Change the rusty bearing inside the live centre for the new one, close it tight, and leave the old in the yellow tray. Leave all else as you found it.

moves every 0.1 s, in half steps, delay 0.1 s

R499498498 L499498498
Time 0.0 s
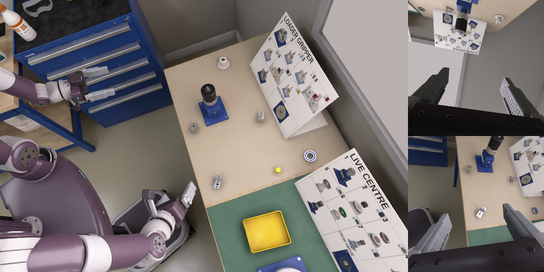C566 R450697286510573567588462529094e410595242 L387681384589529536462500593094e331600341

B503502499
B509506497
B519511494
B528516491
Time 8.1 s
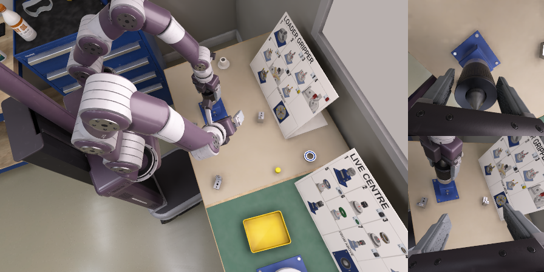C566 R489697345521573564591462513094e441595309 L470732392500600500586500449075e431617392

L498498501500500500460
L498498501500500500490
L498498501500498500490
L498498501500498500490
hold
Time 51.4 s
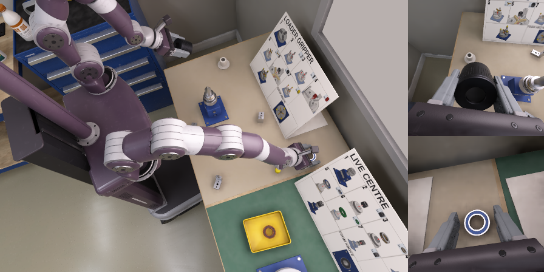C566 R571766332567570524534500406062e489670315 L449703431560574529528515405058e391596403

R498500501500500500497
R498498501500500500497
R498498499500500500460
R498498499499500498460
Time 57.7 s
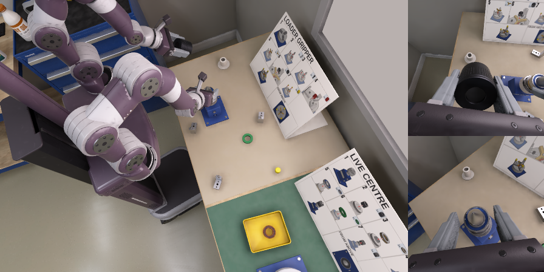C566 R469725392523570567595500468062e442618338 L449703432560574529528515405058e391596403

R528474425498522501500e510468468 Le493500498
R560506437498522501500
R581538448499522502504
R584554449498522501500
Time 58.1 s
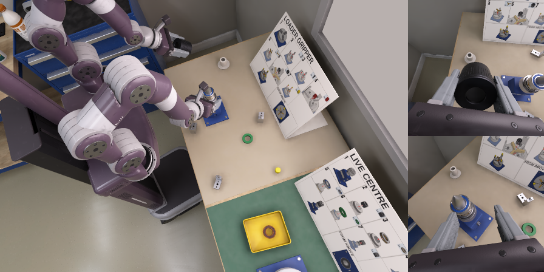C566 R475721377532571563589500455065e444613331 L448703431561574529528515405058e391596403

R577560447498522501500
R573560446498522501500
R569562447498522499504
R567566449498522499500
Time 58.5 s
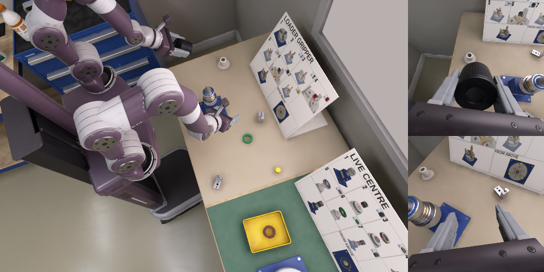C566 R492733367539572557582501442069e457623329 L449703431560574529528515405058e391596403

R562572453498522501500
R551578460496522501500
R536572470496520499500
R518556483498516499500
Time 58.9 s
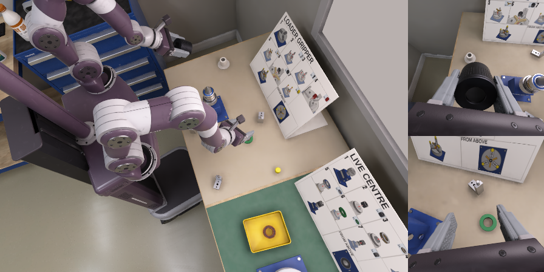C566 R504748358547573550572501431073e468638326 L449703431560574529528515405058e391596403

R506534492
R499514496
hold
R498498499500502500500
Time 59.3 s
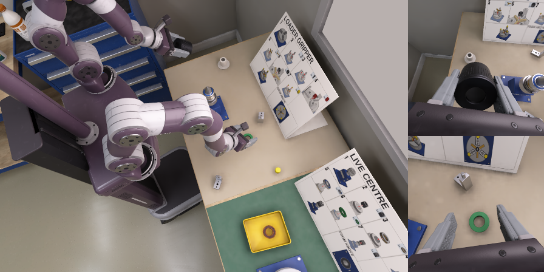C566 R507757355550573546567500426073e470646326 L449703431560574529528515405058e391596403

hold
hold
R503518503500500500494
R505538505500500500489
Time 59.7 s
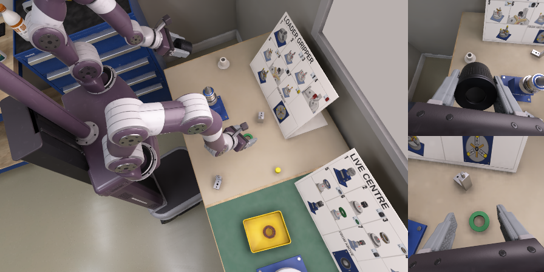C566 R507757355550573546567500426073e470646327 L449703431560574529528515405058e391596403

R505542503
R502532501
R500522500499500498500
R498516501
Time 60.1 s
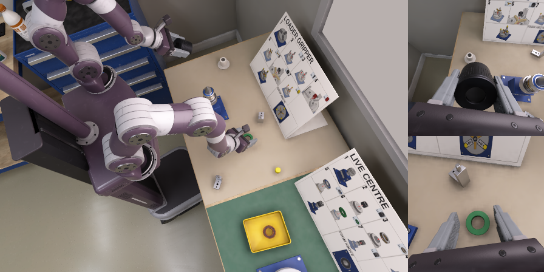C566 R508765356550573546567501426062e472653328 L449703431560574529528515405058e391596403

hold
R498500499500500500497
hold
R499498498500500500460
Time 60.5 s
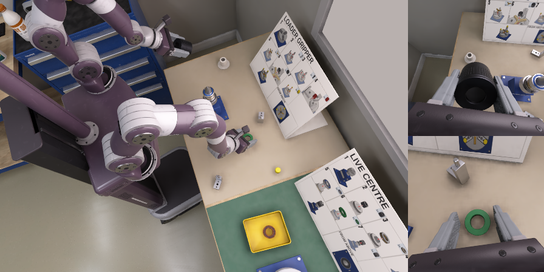C566 R508767356551573545567500426059e472656328 L449703431560574529528515405058e391596403

R500498500500500500460
R498498501500500500490
R498498501500500500490
R498498499500500500490
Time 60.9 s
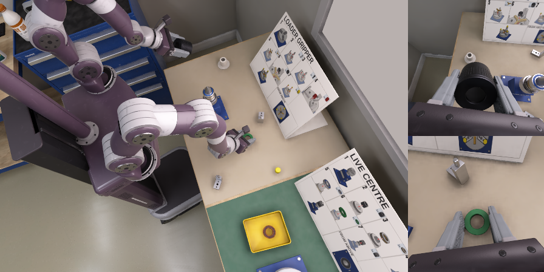C566 R508767357550573545567500426045e472656328 L449703431560574529528515405058e391596403

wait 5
R498478501500496500500
R496454501500492500500
R495426503500488500500
R489406507500484500500
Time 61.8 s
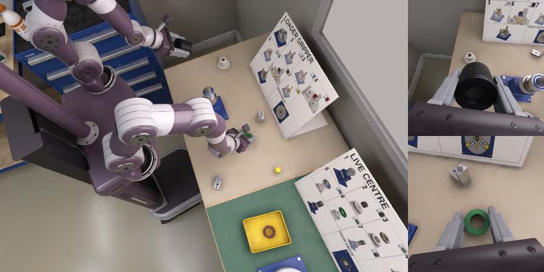C566 R508763357549574547569500427045e472651327 L449703431560574529528515405058e391596403

R482396517500482500500
R474398526500482500500
R464404534502480499500
R453408543502480501500
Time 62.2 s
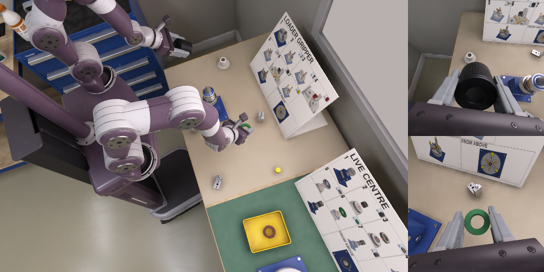C566 R505742360544574551577499436045e465632325 L449703431560574529528515405058e391596403

R449412549501480502500
R445414552501480502500
R441418553502480501500
R438424555502480499500
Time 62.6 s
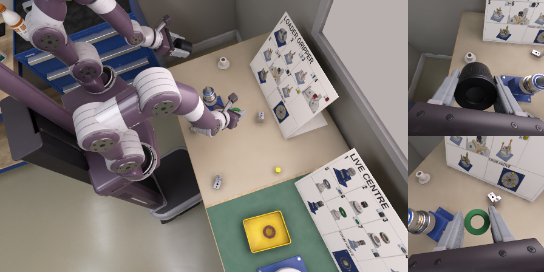C566 R495724369537574557584499446045e454616327 L449703431560574529528515405058e391596403

R433434561500480500500
R426448567501480502500
R423470570501480502500
R425492569502480501500
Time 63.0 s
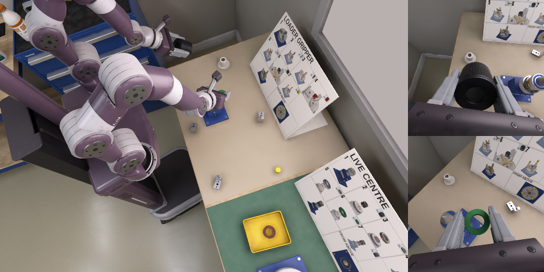C566 R482710382529574561591499458045e441606329 L449703431560574529528515405058e391596403

R441512553502482501500
R462522530501486502500
R481516513
hold
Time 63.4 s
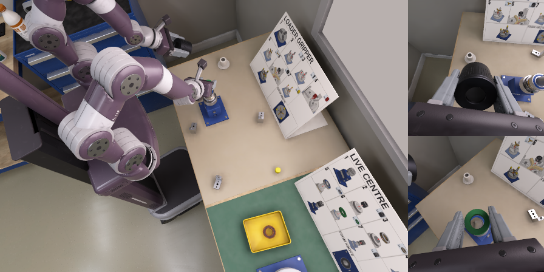C566 R471712393521574564595500469045e438607334 L449703431560574529528515405058e391596403

hold
hold
hold
hold
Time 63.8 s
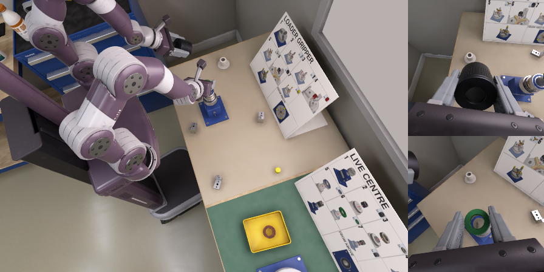C566 R470713394520574565595500470045e438608334 L449703431560574529528515405058e391596403

R499500498
hold
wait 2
R497516497
R497534497
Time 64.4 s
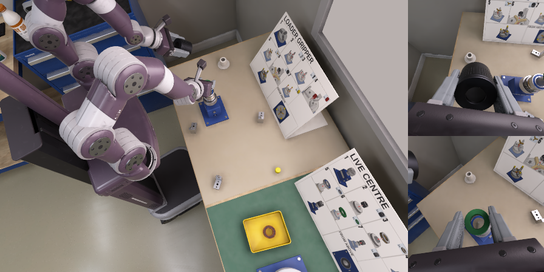C566 R470713394520574565595500470045e438608334 L449703431560574529528515405058e391596403

R499538496
R499532498
R498526499
R497522497
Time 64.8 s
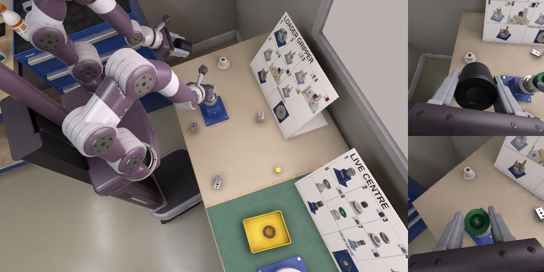C566 R470721394520574565595500470045e441613338 L449703431560574529528515405058e391596403

R497514497
hold
hold
R499500496500500500500
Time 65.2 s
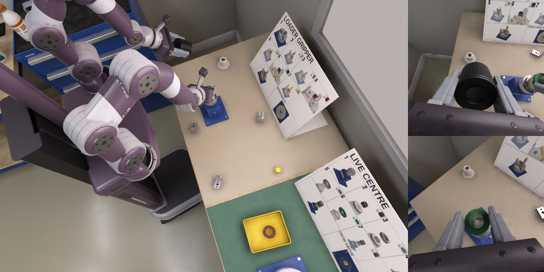C566 R470723394520573565595500470045e442616339 L449703431560574529528515405058e391596403

hold
hold
R498500499500500500517 L505498488499504504500
R497498495 L512502474497510511500
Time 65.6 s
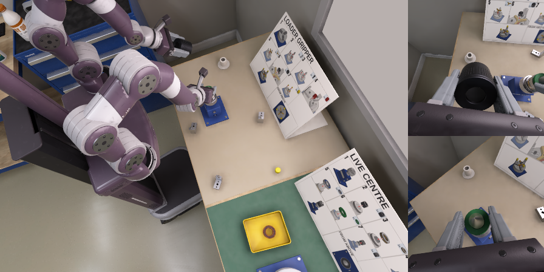C566 R470723394520573565595500470047e442616339 L449703431560574529527515405058e391596403

R495486481500508500500 L518504460492514517500
R493470458500516500500 L524504450491518521500
R498458430500524500500 L527502443490520525500
R509452407500532500500 L528500441491520527500
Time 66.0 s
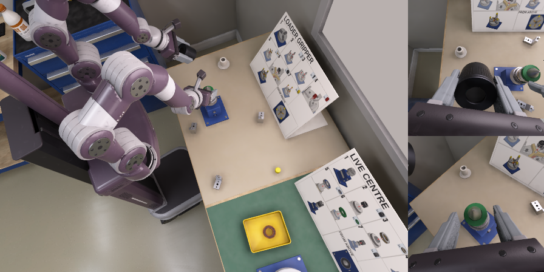C566 R469719388525573563593500463062e439613335 L453705423552584519515513402058e393595401

R530462395500536500500 L530500440491520527500
R549474394499536498500 L532502440493520527500
R559482394499536498500e498486478 L532502440493520529500e553500488
R561484395500536500500e503490481 L532502442495518528500e555504488
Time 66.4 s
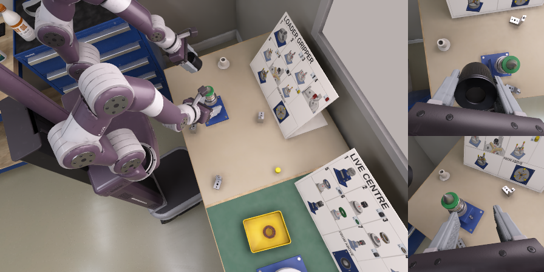C566 R476712366540573556581500441062e433605323 L459705411535593507499509400058e399595399

R561484395498534501500 L530506442495518530500
R555484401498532501500e548472477 L530504442495518530500e529514490
R540486423498526499500 L527506443495516528500
R528492449499518498500 L526510450497514528500
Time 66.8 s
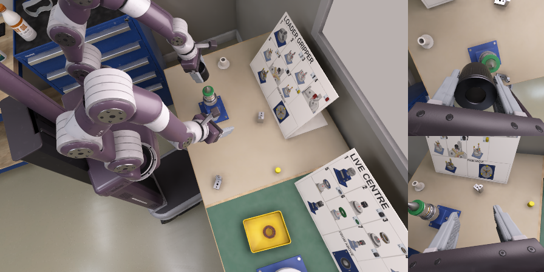C566 R487709346551573545565501424062e438601316 L466706399514599501484504401058e410598396

R514494476 L520508464499512521500
L510504477499508513500
R496496499498502499500 L501500489
hold
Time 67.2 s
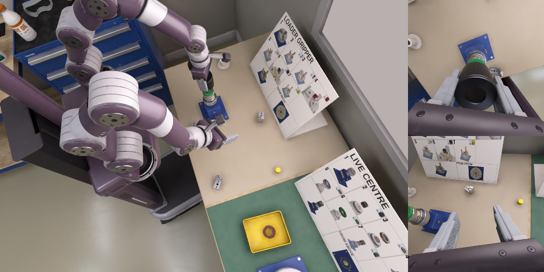C566 R490709341554573542561500421062e440600314 L470709392500600500477500403058e419604392

R496498501 L496496501
hold
L500500500
L498520501
